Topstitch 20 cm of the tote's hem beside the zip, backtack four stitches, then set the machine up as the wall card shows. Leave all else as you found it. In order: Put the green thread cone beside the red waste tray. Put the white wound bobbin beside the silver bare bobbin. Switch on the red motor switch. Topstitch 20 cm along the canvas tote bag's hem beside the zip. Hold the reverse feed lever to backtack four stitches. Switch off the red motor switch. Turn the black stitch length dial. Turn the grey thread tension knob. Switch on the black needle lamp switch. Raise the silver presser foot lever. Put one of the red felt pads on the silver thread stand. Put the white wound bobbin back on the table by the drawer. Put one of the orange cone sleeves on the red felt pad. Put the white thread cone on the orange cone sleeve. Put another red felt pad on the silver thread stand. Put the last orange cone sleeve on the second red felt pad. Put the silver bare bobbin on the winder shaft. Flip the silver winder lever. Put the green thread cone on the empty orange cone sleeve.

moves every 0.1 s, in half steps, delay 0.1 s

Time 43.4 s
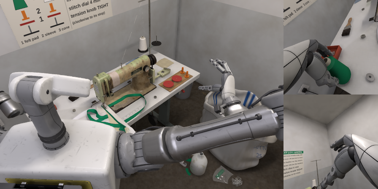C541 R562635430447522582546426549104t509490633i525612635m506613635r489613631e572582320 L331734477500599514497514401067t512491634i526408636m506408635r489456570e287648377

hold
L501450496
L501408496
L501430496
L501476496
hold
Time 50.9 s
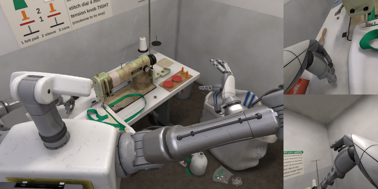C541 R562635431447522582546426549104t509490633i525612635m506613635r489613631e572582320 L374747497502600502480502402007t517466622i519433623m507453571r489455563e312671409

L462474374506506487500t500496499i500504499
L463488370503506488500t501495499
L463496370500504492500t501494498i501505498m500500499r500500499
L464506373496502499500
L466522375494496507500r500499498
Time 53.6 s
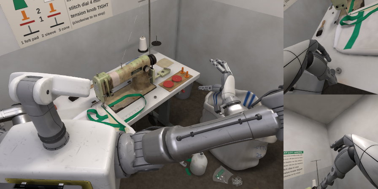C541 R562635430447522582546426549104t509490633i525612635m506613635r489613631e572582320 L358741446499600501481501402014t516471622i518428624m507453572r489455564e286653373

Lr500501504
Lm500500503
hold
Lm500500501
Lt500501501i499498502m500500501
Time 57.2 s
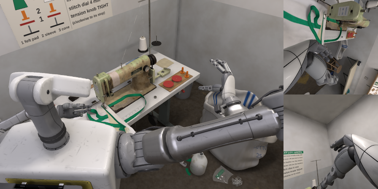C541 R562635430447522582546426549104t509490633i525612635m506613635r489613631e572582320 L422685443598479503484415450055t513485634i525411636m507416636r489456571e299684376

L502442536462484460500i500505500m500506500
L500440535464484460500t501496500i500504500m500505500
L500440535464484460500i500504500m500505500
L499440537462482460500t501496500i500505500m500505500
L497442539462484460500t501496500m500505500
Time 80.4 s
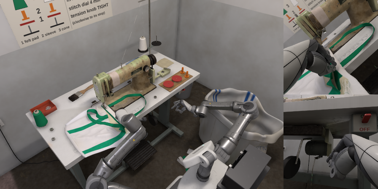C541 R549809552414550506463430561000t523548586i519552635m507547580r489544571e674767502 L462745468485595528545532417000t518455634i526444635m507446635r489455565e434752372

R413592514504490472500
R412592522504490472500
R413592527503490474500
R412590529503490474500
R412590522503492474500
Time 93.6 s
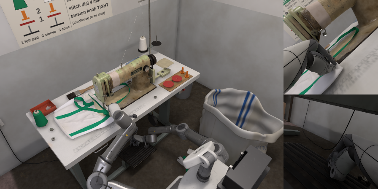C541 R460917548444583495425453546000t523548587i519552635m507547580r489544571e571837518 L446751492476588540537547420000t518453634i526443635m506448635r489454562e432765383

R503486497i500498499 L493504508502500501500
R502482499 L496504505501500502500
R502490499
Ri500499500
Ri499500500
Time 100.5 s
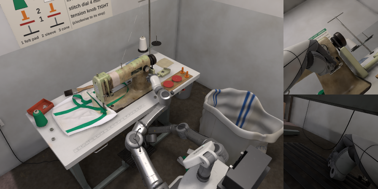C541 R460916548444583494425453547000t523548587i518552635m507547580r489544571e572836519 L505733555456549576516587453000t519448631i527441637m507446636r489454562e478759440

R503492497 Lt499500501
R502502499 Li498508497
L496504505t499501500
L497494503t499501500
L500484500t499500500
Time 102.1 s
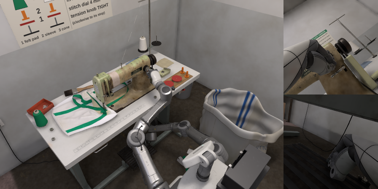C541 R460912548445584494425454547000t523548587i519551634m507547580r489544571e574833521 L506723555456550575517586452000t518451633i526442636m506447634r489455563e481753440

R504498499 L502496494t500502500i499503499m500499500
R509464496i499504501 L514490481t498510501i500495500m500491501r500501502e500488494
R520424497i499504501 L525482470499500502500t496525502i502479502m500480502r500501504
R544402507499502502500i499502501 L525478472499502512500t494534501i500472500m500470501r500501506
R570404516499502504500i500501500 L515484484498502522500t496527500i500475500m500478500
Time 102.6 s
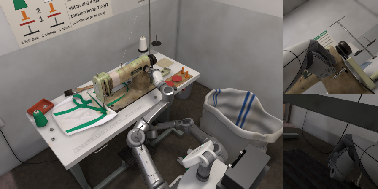C541 R463901547446584495425454547000t523548587i519551634m507547580r489544571e581830525 L510721551456549575515587452018t516466634i528430638m506434636r489456567e481751438

R585408523499500504500 L507490492495504530500i498486498m500482499
R591408525499500504500 L504490495494504534500
R591410523499500504500i500498500 L501492496494504534500m500495500
R593412523497500503500i500497499 L502492499496506536500
R591412525496500505500i500498500 L499492498496506536500e489484486
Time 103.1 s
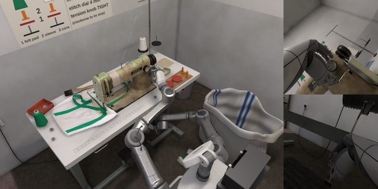C541 R484879553443582496427451548000t523548586i519552634m507547580r489544571e609816533 L511718549446539575491585449060t512487634i526411636m506411636r489456571e479747435

R591410525i500501500 L498492499496504536500
R591410518499500504500i500501501 L497492503494504534500
R592408512498502506500i500501501 L492492506494504534500
R593410504497504510500 L489494509496506536500
R591410495497506516500 L486494511496506534500
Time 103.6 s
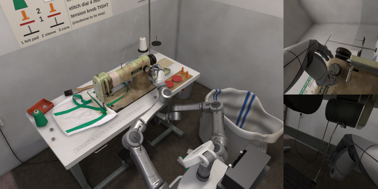C541 R510853559439579497431448550000t523548586i519552635m507547580r489544571e632792532 L510715551438521576458573446061t512488634i526411636m506411636r489456571e477743432

R590410485496508520500 L490496505496504520500
R590408478496508522500e601478448
R588408471497508524500e592472443 L501498498500500500500
R586408469497508526500
R586408471497508526500
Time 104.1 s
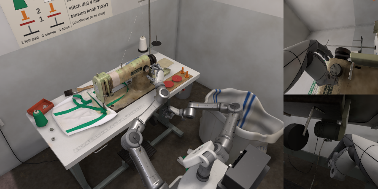C541 R534828555425566501446438556000t523548586i519550634m507547580r489544571e660784519 L508715553437514576448566445061t512488634i526411636m506411636r489456571e476743430

R583408472497510526500
R585408479496510528500
R586406490495510530500
R585406500492512535500
R585408508489514538500
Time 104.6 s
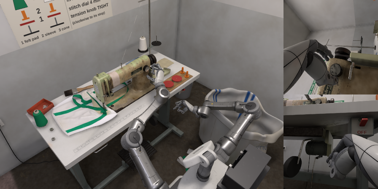C541 R557802550412546508469429563000t523548586i519550634m507547580r489544571e676763499 L508715553437515576448566445061t512488634i526411636m506411636r489456571e476743430

R584408518488516540500
R583408524488516540500
R577408529489514538500
R564412531490512535500
R530432540493508523500
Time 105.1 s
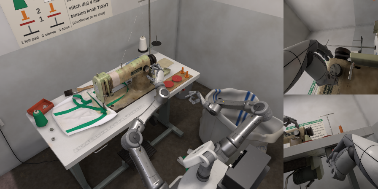C541 R578777557403515517502432573000t523548586i519550634m507547580r489544571e680749482 L508715553437515576448566445061t512488634i526411636m506411636r489456571e476743430

R495454546
R477478543
R476492533
R484508518
R494522505
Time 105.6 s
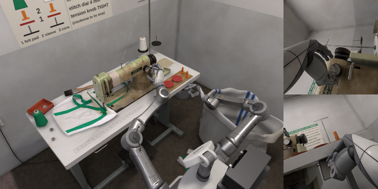C541 R576770567402509519508433574000t523548586i519550634m507547580r489544571e679752486 L508715553437515576448566445061t512488634i526411636m506411636r489456571e476743430

R496532501
R496536499i499503501
R508526488
R525516470502500499500i499502501
R535524460507498492500
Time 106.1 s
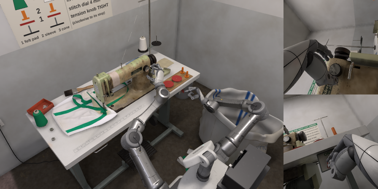C541 R576776566402508519509433574000t523548587i519552635m507547580r489544571e679754488 L508715553437515576448566445061t512488634i526411636m506411636r489456571e476743430

R536532456510496486500
R538538455514494481500e506482473
R535538458514494481500
R522522473510496486500
hold
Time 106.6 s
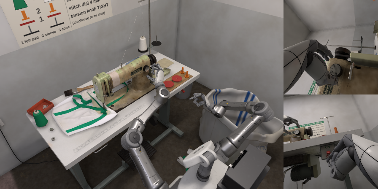C541 R586786555404520518497426567000t523548586i519552634m507547580r489544571e680748480 L508715553437515576448566445061t512488634i526411636m506411636r489456571e476743430

R501500496
hold
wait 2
L501496496
hold
hold
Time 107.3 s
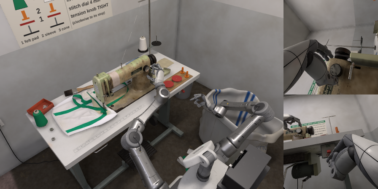C541 R587787554404521517496425566000t523548586i519552634m507547580r489544571e680747480 L508715553437515576448566445061t512488634i526411636m506411636r489456571e476743430

hold
L490496507
L480496519e506506508
L477498522e507508510
R501498498 L477496520e507510510
L480498517
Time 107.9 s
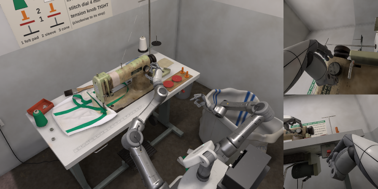C541 R587787554404521518496425566000t523548586i519552634m507547580r489544571e680747480 L505714556437515576449566445061t512488634i526411636m506411636r489456571e477743431

L486498513t500497500i500501500m500502500
Lt501494501i500505500m500506500
L498496499t501491501i500508500m500509500
Lt502489500i500511500m500511500
L499498498t501495500i500506500m500506500
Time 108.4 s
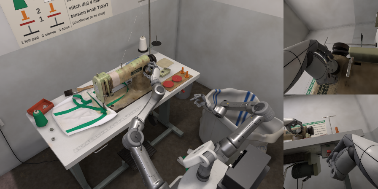C541 R587787554404521517496425566000t523548586i519552634m507547580r489544571e680747480 L502714560437515576448566445054t513484634i526414636m506415636r489456571e478745433

Lt501496500i500506500m500505500
Lt500497499i499502499m500502499
Lt501491498i499504499m500505498r500500498
Lt501486496i499506498m500507497r500500497
Lt501486497r500500497
Lt501486497i499507499m500508498r500500497
L501498496t501487498r500500497e498526514
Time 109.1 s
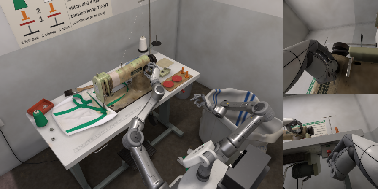C541 R587787554404521517496425566000t523548586i519552634m507547580r489544571e680747480 L502714560437515576448566445037t514476634i526423635m506422635r489456568e477745433

Lt501487497r500500497e494552527
Lt500486498r500499497e499562533
Lt500486498r500499497e504564535
Lt500487498r500499497e509564534
Lt500486497r500499497e515564534
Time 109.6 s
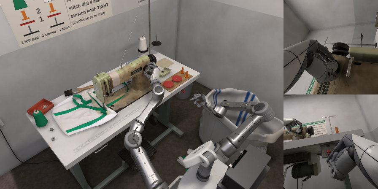C541 R587787554404521517496425566000t523548586i519552634m507547580r489544571e680747479 L502714560437515577448565445037t514476634i525423635m506422635r489455563e477757439

L501498498493500510500t500486497e515534521
L501498498478500527500t500487497r500499498
L502498499468500539500t500487497r500499499
L501498498465500542500t500487497
L501498498463500541500t500486497
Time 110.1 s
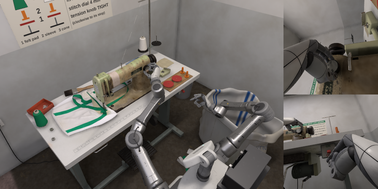C541 R587787554404521517496425566000t523548586i519552634m507547580r489544571e680747480 L502714560434514574437543435037t514476634i525423635m506423635r489454560e478758440

L501498498461500541500t500486497
L501498498461500541500t500486497
L501498498462500539500t500486497
L501498498462500539500t500486497
L501498498463500541500t500486497
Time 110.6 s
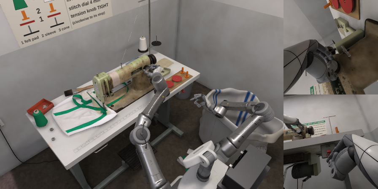C541 R587787554404521518496425566000t523548586i519552634m507547580r489544571e680747480 L502714560429513569430491429037t514476634i525423635m506423635r489454560e487740435

L501498496470500531500t500486497i500507499
L501498496485500514500t499486497
Lt500493499i500503499m500504499
Lt500500499i499500500m500501500
Lt500501500i499499500m500499500
hold
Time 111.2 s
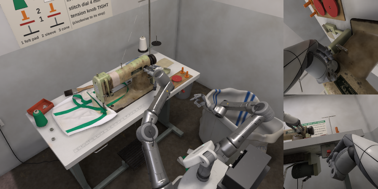C541 R587787554404521517496425566000t523548586i519552634m507547580r489544571e680747480 L502714560427511567434467433038t514477634i526422635m506422636r489454560e497735436

Lt500501500i500499500m500499500
Li500498500m500499500
Lt499505500i500495500m500495500
Lt499507500i500492500m500492500r500502505
Li500494500r500503507
Lr500502508
Lr500501506
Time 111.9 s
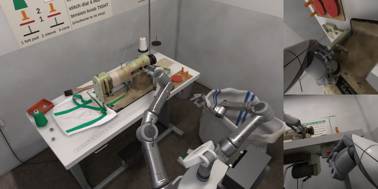C541 R587787554404521517496425566000t523548586i519552634m507547580r489544571e680747480 L502714560427511567434467433055t513485634i525414636m506413636r489456566e497735436

Lr500500504
L511498484
L532498461
L529498436t501496500i500504500m500504500r500500501
L505502418504500499500t501495500i500505500m500505500e426480447
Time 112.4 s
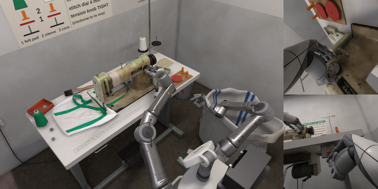C541 R587787554404521517496425566000t523548586i519552634m507547580r489544571e680747480 L507714555427510567434467433056t513485634i525414636m506413636r489457571e495734434

L466506411507502498500t501495500i500505500m500506500e399488433
L431510407507504498500t501496500i500505500m500506500
L411514407507506496500t501496500i500505500m500505500
L404514407509506496500
L404512407509506496500t501497501
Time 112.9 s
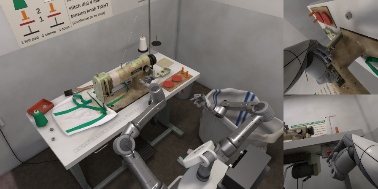C541 R587787554404521517496425566000t523548586i519552634m507547580r489544571e680747480 L493717531429506571431473433040t514478634i525422636m506422636r489457571e467733415

L406512408509504496500t500497499i500503499m500503499r500500499e410534401
L404512407509504496500t500501500i501500500m500501500r501500500
L404512407509504498500t500499500
L407512419507504498500i500499500r500500501
L414512437505504497500
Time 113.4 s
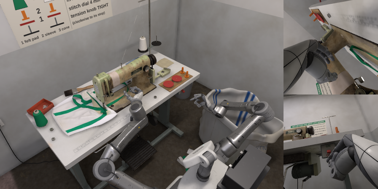C541 R587787554404521517496425566000t523548586i519552634m507547580r489544571e680747480 L468720507433500574427480434037t514477634i526423636m506423636r490457571e442744387

L423510459
L428510475
L448506487
L475502493
hold
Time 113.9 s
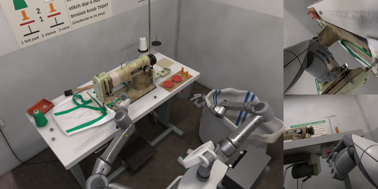C541 R587787554404521517496425566000t523548586i519552634m507547580r489544571e680747480 L451723499434500575426482435036t514475634i526423635m506423636r489457572e435751372

hold
L485498508502500501500
L470498518
L471498521
L481498515t500498500i500501500m500502500
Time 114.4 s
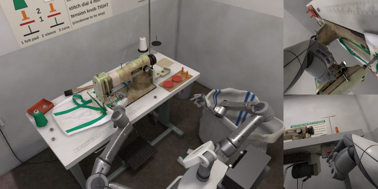C541 R587787554404521517496425566000t523548586i519552634m507547580r489544571e680747480 L446723501434500575426482435036t514475634i525423635m506423636r489457572e435752372

Lt501494500i500504500m500506500
Lt501491500i500508500m500509500
L499498498t501495500i500510500m500506500
Lt501496500i500504500
Lt501496500i500499500m500500499
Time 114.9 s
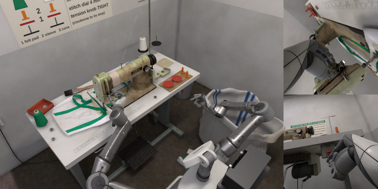C541 R587787554404521517496425566000t523548586i519552634m507547580r489544571e680747480 L445723503434500575426482435021t515468634i526431636m506430636r489457572e435752374

Lt500497499i500501499m500503498r500500499
Lt500493498i499504499m500506498r500500497
Lt500491497i499507499m500508498
Lt500491497m500508498r500500497
L499498496497498503500t500490497i499506498m500508497r500500497
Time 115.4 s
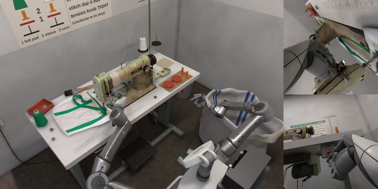C541 R587787554404521518496425566000t523548586i519552634m507547580r489544571e680747480 L445723503434500575426482435017t516464633i526431635m506431636r489457569e435752374

L499498496481498522500t500490497r500500497
L499498496463500541500t500490497i499506498r500500497
L499498496454500551500t500490497r500499497
L499498496451500554500t500490497r500499497e546432520
L499500496451498554500t500490497r500499497
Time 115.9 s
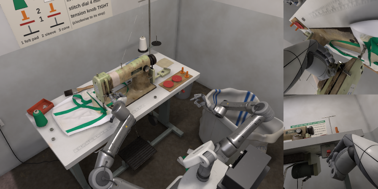C541 R587787554404521518496425566000t523548586i519552634m507547580r489544571e680747480 L445723503434499575435450443016t516464633i525432635m506431635r489456565e440742375

L497500495451498552500t500490497r500499497
L497500495452498550500t500490497
L499500496451498552500t500489497i499504499r500499498e547456539
L499500496451498552500t500489496r500499499
L497500495453498553500t500488496i500503499m500506498
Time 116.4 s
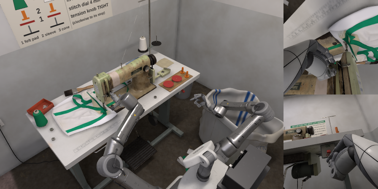C541 R587787554404521518496425566000t523548586i519552634m507547580r489544571e680747480 L445723503435500576478405480016t516465634i525433635m506432635r489454560e452728383

L497500497453498553500t500488496r500499500
L497500495453496553500t500487496e547474539
L499500496453496553500t500487496i500501500
L497500497453498553500t500487496
L497500497453498553500t500487496
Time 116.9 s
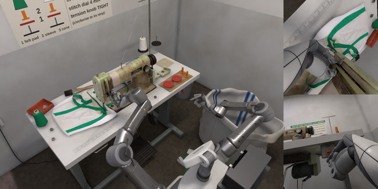C541 R587787554404521518496425566000t523548586i519552634m507547580r489544571e680747480 L445723503434500575522404520016t516466634i525435634m506433635r489453560e464721392

L497502495453498553500t500487496e536484527
L497502497453498553500t500487496i499502499m500504498
L497502497456498550500t500490497m500502499
L497502495474498532500t500496499i500501500m500501500
Lt500499500i501499501m500499501
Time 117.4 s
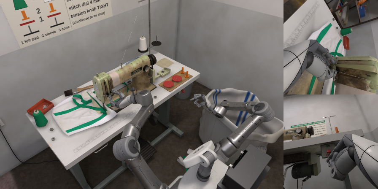C541 R587787554404521518496425566000t523548586i519552634m507547580r489544571e680747480 L445723503434501575562445556017t515468634i525436634m506434635r489453560e472717399

Lt500499500i501497501m500499500
L500504500500500500500t500498499m500498500
Lt500498499i500497500m500498500
Lt500500499i500496500m500496500
Lt500502499i500494500m500494500r500501503
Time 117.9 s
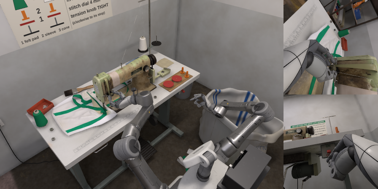C541 R587787554404521517496425566000t523548586i519552634m507547580r489544571e680747480 L444723503433501574563448557022t515471634i526434635m506432635r489453560e473717399

Lt500502499i500494500m500494500r500501505
Lt500502500r500501506
L504498495i500497501r500501506
L516498480m501499500r500501505
L532498463t500499500r500502504
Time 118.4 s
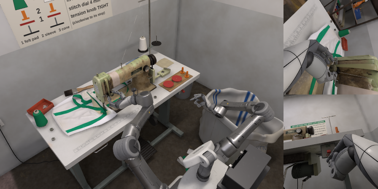C541 R587787554404521517496425566000t523548586i519552634m507547580r489544571e680747480 L445723503433501574563447557033t514475634i526426635m506425635r489455568e473717399

L538496455
L535498458r500501502e508484473
L520498475r500500501
L507498490t500500501
hold
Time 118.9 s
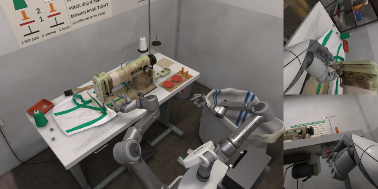C541 R587787554404521517496425566000t523548586i519552634m507547580r489544571e680747480 L453723494433500575563447557032t515474634i526425636m507425635r489457571e474713392

hold
L495498503519500478500
L491498508538500457500
L488498511544500448500
L490498512546500451500e472516490
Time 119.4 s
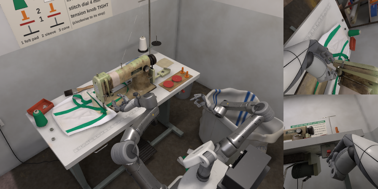C541 R587787554404521517496425566000t523548586i519552634m507547580r489544571e680747480 L452723495433501574550426546033t515474635i526425636m507425635r489457571e471715392

L491498510546500451500e471516485
L493496510546502449500e466520482
L491498510544502448500e462524481
L488498511543502452500e463526483
L485498514531502465500e471522492
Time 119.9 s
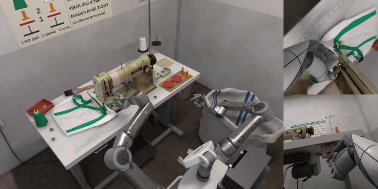C541 R587787554404521517496425566000t523548586i519552634m507547580r489544571e680747480 L449723499433501574507401508033t515474635i526425636m507425635r489457571e463720388

L482498518518502482500
L482498518508502494500
L485500514t501497500i500503500m500501500
L491498508t501494500i500506500m500505500
L498498501500500500500t501494500m500508500
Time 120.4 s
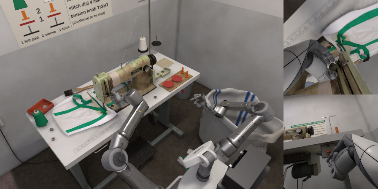C541 R587787554404521518496425566000t523548586i519552634m507547580r489544571e680747480 L445723504434500575495400496030t515472635i526427636m507425635r489457571e458724388

Lt501495500i500506500m500505500
Lt501495500i500505500m500505500
Lt500497499i500502499m499500500
Lt501492498i499503499m500502499r500500498
Lt501487496i499505498m500504498r500500497
L499498496497500503500t501486496i499506498m500505498r500500497
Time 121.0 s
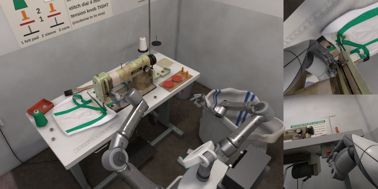C541 R587787554404521517496425566000t523548586i519552634m507547580r489544571e680747480 L445723504434500575495400496018t516467634i526433635m507432635r489456570e458724389

L499500496484500518500t501485496i499507498m500506498r500500497
L501500498470500533500t501486496i499507498r500500497
L501498498463500541500t501485495r500500497
L501498498462500545500t501486495r500500497e536482527
L499500498462498545500t501486496r500499497
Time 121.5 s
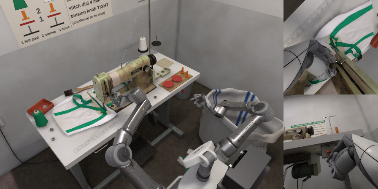C541 R587787554404521518496425566000t523548586i519552634m507547580r489544571e680747480 L445723504434501575519404518016t516466634i526434635m507434634r489456566e463722393

L499500498462498543500t501486496r500499497
L499498496462498543500t501486496r500499497
L499498496462500543500t501485496
L499500498462500543500t501486496r500499498e528490519
L499498498465498542500t501489497i499505499m500503499r500499499
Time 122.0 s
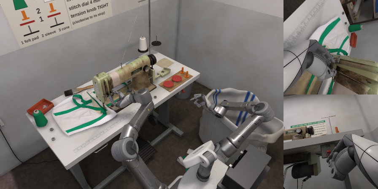C541 R587787554404521518496425566000t523548586i519552634m507547580r489544571e680747480 L445723504434501575551427546016t516466634i526434635m507434634r489455561e470718398

L499498498478498527500t500496499i500502500m500501500r500500501
Lt500501500i500500499m500499500
Li500499500
L499498498500500500500m500499500
Lt500500499i500498500m500499500
Lt500502500i500497500m500497500
